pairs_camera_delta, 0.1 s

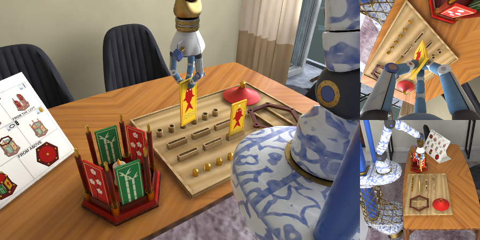R 21 -105 781, 2 82 57, -69 -40 60, 0, tips 0 -12 145, 5 4 144, -5 4 145. Base. Camera 1366, -1 -82 -57

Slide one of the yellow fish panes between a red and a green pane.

position x=-44 y=-6 z=-27 rotation rx=-0.1 ry=-6.2 rz=-4.3 grip=+34 thumb thumb_x=+0 thumb_y=+28 thumb_z=-19 index index_x=-30 index_y=-20 index_z=-30 middle middle_x=+31 middle_y=-20 middle_z=-32 | base forward=+0 left=+0 turn_left=+0.0
